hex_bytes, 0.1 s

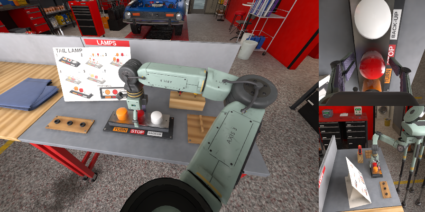R -97 460 385, 0 100 0, -14 0 -99, 90. Base. Head 8 45. Camera 509, 0 71 71, 100 0 0

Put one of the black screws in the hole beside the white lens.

8008007A180080080040C800800800800800
